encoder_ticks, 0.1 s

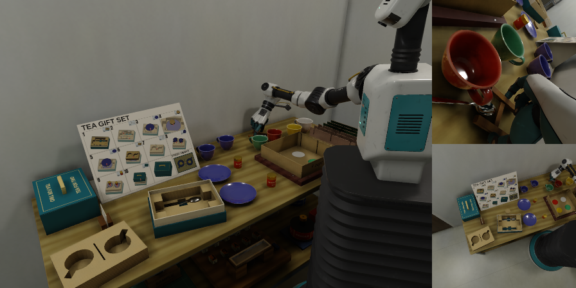R joints 40 51 43 77 -91 -110, 450 -586 20, 23 -8 -97, 32 95 0, 41, tips 16 8 122, 15 86 120, 6 44 65, -10 40 58, -21 40 52. Torso joints 322. Base. Camera 289 892 673, 23 -87 -43, -97 -25 -3
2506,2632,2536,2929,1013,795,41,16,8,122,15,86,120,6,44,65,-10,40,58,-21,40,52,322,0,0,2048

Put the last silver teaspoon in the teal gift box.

2487,2642,2577,2946,1016,834,26,16,16,121,16,75,120,6,44,63,-10,41,57,-21,41,51,322,0,0,2048
